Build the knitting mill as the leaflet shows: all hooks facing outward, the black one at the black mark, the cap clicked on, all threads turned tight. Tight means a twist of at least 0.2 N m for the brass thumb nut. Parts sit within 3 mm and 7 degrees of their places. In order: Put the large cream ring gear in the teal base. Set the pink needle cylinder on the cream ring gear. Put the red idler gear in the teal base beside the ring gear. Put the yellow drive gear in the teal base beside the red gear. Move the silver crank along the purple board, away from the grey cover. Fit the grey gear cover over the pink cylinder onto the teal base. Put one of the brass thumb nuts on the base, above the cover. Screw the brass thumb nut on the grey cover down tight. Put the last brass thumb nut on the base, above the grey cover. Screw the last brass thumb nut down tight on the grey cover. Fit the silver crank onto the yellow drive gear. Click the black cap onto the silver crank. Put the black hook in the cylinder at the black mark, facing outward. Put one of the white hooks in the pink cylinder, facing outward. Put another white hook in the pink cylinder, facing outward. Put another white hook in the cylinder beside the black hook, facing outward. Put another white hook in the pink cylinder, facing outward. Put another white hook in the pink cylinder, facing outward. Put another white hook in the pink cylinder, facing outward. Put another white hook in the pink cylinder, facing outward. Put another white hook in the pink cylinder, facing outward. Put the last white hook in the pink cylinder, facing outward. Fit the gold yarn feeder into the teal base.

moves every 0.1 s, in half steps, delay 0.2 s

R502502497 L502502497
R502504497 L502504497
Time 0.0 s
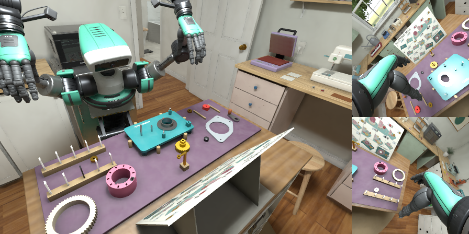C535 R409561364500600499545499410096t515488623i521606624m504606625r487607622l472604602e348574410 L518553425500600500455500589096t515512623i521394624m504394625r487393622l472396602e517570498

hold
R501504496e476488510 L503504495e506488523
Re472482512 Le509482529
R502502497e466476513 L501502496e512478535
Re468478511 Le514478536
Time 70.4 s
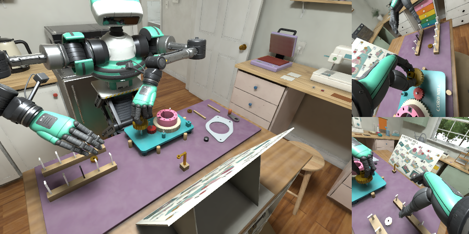C535 R441597352535589529588479456096t515488623i521604625m504606626r487606622l473601604e348563403 L476606396495600499528503596017t515468624i524436626m506437625r490457556l478458551e537564485

L502516497e504484508
L502524497
L501528496
L501530496
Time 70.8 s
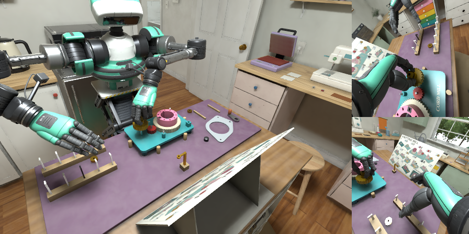C535 R441597352535589529588479456096t515488623i521604625m504606626r487606622l473601604e348563403 L476608396495600499528503596017t514468624i525436626m506436625r490457556l478458551e537564485

L502528497
L502520497t504481493
L501514496
L501510496
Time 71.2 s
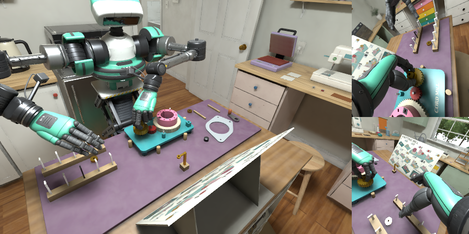C535 R441597352535589529588479456096t515488623i521604625m504606626r487606622l473601604e348563403 L476613396495600499528502596017t514468624i525436626m506437625r490457556l478458551e537566485

L501510496
L502508497
L502510497
hold
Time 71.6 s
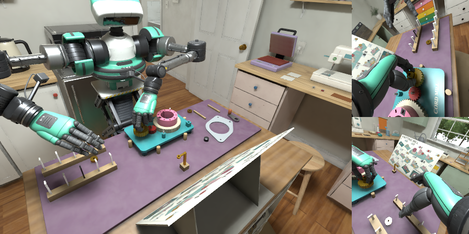C535 R441597352535589529588479456096t515488623i521604625m504606626r487606622l473601604e348563403 L476615395495600499528503596016t515468624i525436626m506437625r490457556l478458551e537567485

hold
hold
L501506496
L501510496
L501516496i497513495
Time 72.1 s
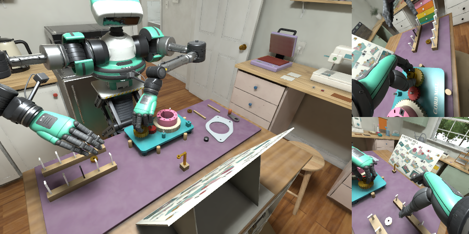C535 R441597352535589529588479456096t515488623i521604625m504606626r487606622l473601604e348563403 L476616395495600499528503596016t515468624i525436626m506437625r490457556l478458551e537567485

L502518497
L502518497
L502512497
hold
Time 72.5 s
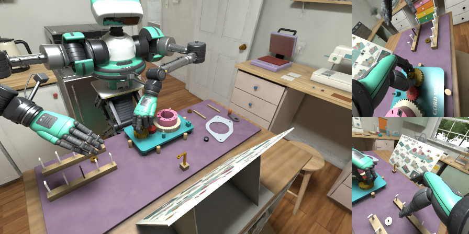C535 R441597352535589529588479456096t515488623i521604625m504606626r487606622l473601604e348563403 L476618395495600499528502596017t515468624i524436625m506437625r490457556l478458551e537568485

hold
Lt502485495i499510497m500505498
Lt501495499i500503499m500502499
Lt500501500i500499500m500499500
Lt500501500i500499500
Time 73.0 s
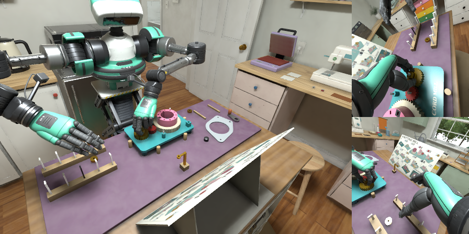C535 R441597352535589529588479456096t515488623i521604625m504606626r487606622l473601604e348563403 L476620396495600499528503596017t515468624i524436625m506437625r490457556l478458551e537569485

Lt500502500i499498500m500498500
Lt500502500i500498500m500497500
Lt500506500i500495500m500494500r500501501l500501501
Lt500508500i500493500m500493500r500501502
L501504496i500495500r500502506l501502505
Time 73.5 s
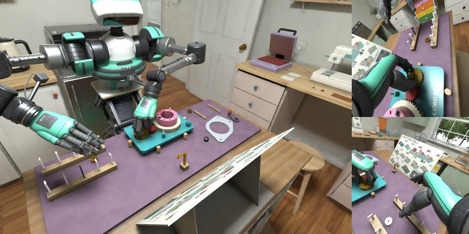C535 R441597352535589529588479456096t515488623i521604625m504606626r487606622l473601604e348563403 L476620395495600499528503596022t515471624i523433626m506435625r490457556l478458551e537569485

Lm501497500r500501504l501501504
Lr500503504l501502506
L502502497r500501505
Ll500501504
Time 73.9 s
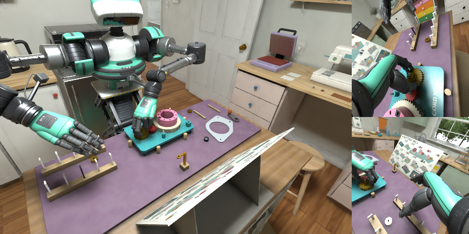C535 R441597352535589529588479456096t515488623i521604625m504606626r487606622l473601604e348563403 L476620395495600499528503596036t515479624i524427626m506428625r490459560l478460554e537569485

hold
Lr500500502
Lr500500501
hold
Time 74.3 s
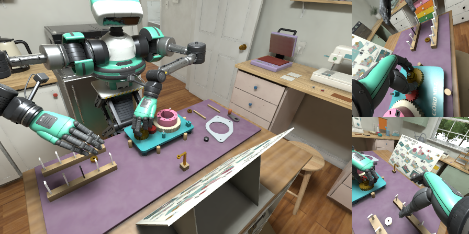C535 R441597352535589529588479456096t515488623i521604625m504606626r487606622l473601604e348563403 L476620395495600499528503596037t515479624i524427626m507427625r490460566l478461559e537569485

hold
L502492497t500498500i500502500m500501500
L504478498t500493499i500504499m500503499r500499499l501500499
L511458502t500498500i500502500m500501500r500499500l501500500
L520448509
L544448521t500503501r500500501e527462545
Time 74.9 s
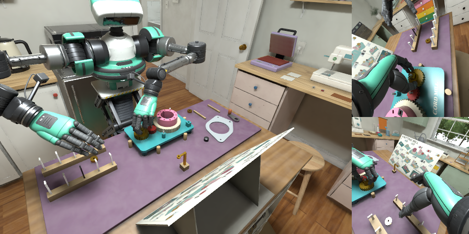C535 R441597352535589529588479456096t515488623i521604625m504606626r487606622l473601604e348563403 L477617396495600499528503596031t515476624i524430625m507429625r490460565l479461559e537568485

L568460532501502498500i500499500e536464564
L593476542t500501500
L603490548
L606500551
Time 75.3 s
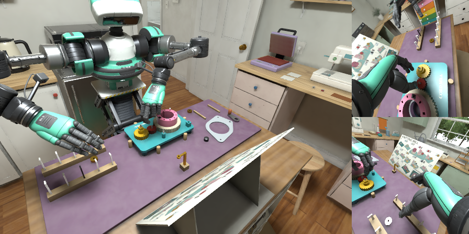C535 R441597352536589529588479456096t515488623i521604625m504606626r487606622l473601604e348563403 L486607401496600498529503596034t515478625i524429625m507429625r490460566l479461560e541563492

L606502551
L606504551503502499500e527498596
L608506552
L608512552501502498500
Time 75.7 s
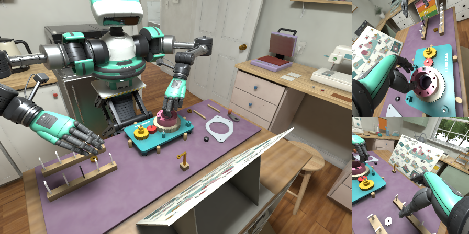C535 R441597352535589529588479456096t515488623i521604625m504606626r487606622l473601604e348563403 L507606412496600498529503596034t515478624i524429625m507429625r490460566l479461560e549566508

L606518551501500498500
L607520549
L607520549501500498500
L606522551e498500581
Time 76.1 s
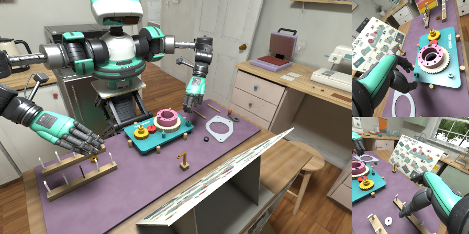C535 R441597352535589529588479456096t515488623i521604625m504606626r487606622l473601604e348563403 L528608423497600499529502596034t515478624i524429625m507429625r490460566l479461560e552568524

L606520551501502498500e496496570
L606520551e494500566
L608520552e493502560
L609520550501500498500e493500553
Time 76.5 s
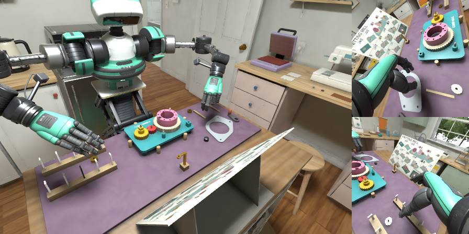C535 R441597352535589529588479456096t515488623i521604625m504606626r487606622l473601604e348563403 L549612434498600499530501595034t515478624i524429625m507429625r490460566l479461560e552570535

L607520549
L599520546
L591520541
L573522531501502498500
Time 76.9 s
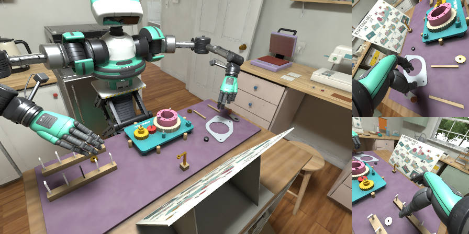C535 R441597352535589529588479456096t515488623i521604625m504606626r487606622l473601604e348563403 L570615445499600500530501595034t515478624i524429625m507429625r490460566l479461560e551571540

L553526522
L529526510
L513524502
L505516496
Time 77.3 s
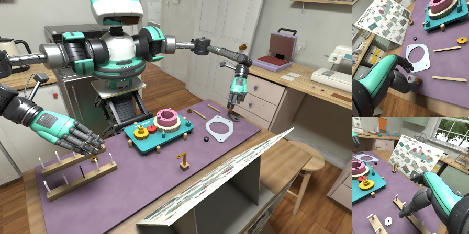C535 R441597352535589529588479456096t515488623i521604625m504606626r487606622l473601604e348563403 L582619452499600500531500595034t515478624i524429625m507429625r490460566l479461560e551573540

hold
hold
hold
hold
hold
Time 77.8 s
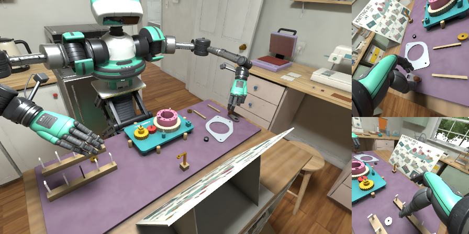C535 R441597352535589529588479456096t515488623i521604625m504606626r487606622l473601604e348563403 L583622452500600500531500595034t515478624i524429625m507429625r490460566l479461560e551574540

L507502497
hold
L507504497
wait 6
L504508498t500498500i500501500m500501500
L504514498t501491498i500504499m500504499r500500498l500500499
L504522501t500497500i500502500m500501500r499500500l500499500
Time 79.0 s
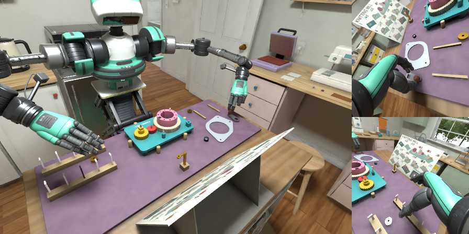C535 R441597352535589529588479456096t515488623i521604625m504606626r487606622l473601604e348563403 L583622452500600500531500595034t515478624i524429625m507429625r490460566l479461560e551574540

L504526501t500491498i499505499m500504499r500500498l500499499
L506528499t499504501i500499501m500499501r500500501l500500501
L504526498
L504522498
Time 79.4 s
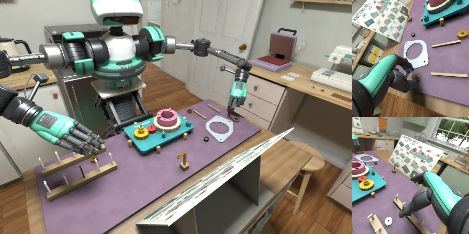C535 R441597352535589529588479456096t515488623i521604625m504606626r487606622l473601604e348563403 L583625453500600500531500595026t515472624i524432625m507431625r490460565l479461559e551575540

L504514498
hold
L505504496
hold
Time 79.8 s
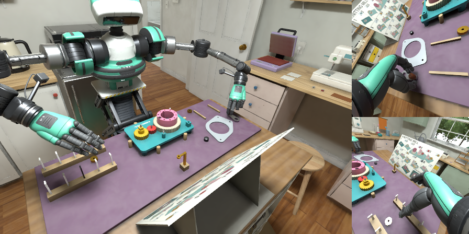C535 R441597352535589529588479456096t515488623i521604625m504606626r487606622l473601604e348563403 L583629453500600500531500595030t515476624i524430626m507430626r490460566l479461560e551576540

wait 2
Lt500495500i500507500m500506500
hold
Lt500495500i500507499
Lt500496500i500507499m500506499
Lt500496500i500506500m500506500
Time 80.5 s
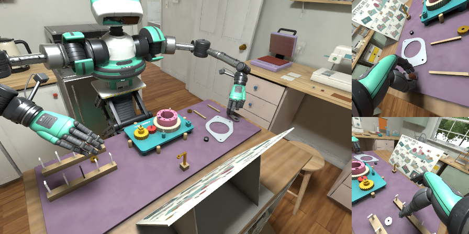C535 R441597352535589529588479456096t515488623i521604625m504606626r487606622l473601604e348563403 L583629453500600500531500595023t515473624i524435626m507435626r490460566l479461560e551576540

Lt500496500
Lt500496500i500502500m500505500
Lt501495499i499503499m500502499l500500499
Lt501487496i499506497m499505497r500500497l500500498
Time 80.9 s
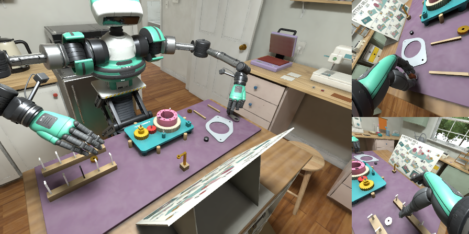C535 R441597352535589529588479456096t515488623i521604625m504606626r487606622l473601604e348563403 L583629453500600500531500595013t515469625i524441626m507441626r490460566l479461560e551576540

Lt502480492i498510496m499508495l501500497
Lt502480492i498510496m499509495r500500497
Lt502480492i498511496m500511495r500500497l501499497
Lt502481493r500500497
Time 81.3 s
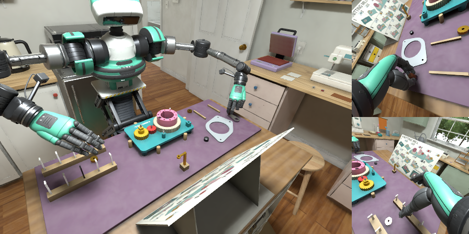C535 R441597352535589529588479456096t515488623i521604625m504606626r487606622l473601604e348563403 L583629453500600500531500595009t515466624i524443625m506441625r490460564l479461558e551576540

Ll500500498
Lr500500497l500500498
L504502498
L504494498r500499497l500499498
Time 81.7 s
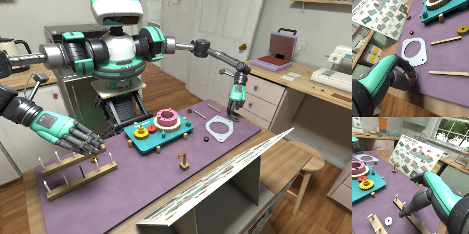C535 R441597352535589529588479456096t515488623i521604625m504606626r487606622l473601604e348563403 L583629453500600500531500595009t515466624i524443625m507441625r490460561l479460555e551576540

L498482499
L481472506
L460470519r499499498l500499498
L437476532
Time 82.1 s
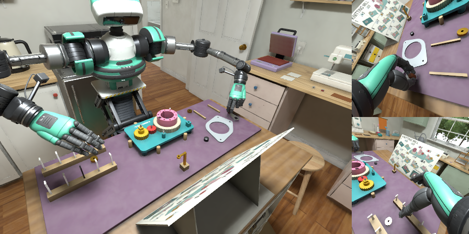C535 R442597352535589529588479456096t515488623i521604625m504606626r487606622l473601604e348563403 L582626453500600500531500595008t515466624i524443625m507441625r490459558l479460553e551576540

L420484542
L408498549r500498499
L403508550
L411516545
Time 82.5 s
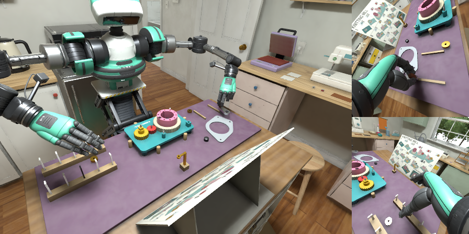C535 R441597352535589529588479456096t515488623i521604625m504606626r487606622l473601604e348563403 L568621460501600500531500595008t515466624i524443625m507441625r490458556l478459551e548573552

L424520537
L446526526
L464528517
L485526507
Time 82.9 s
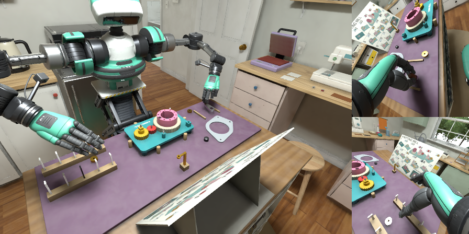C535 R441597352535589529588479456096t515488623i521604625m504606626r487606622l473601604e348563403 L551624469501600500531500595008t515466624i524443625m507442625r490457556l478459551e542571566

L496522502
L503516499
hold
L504504498
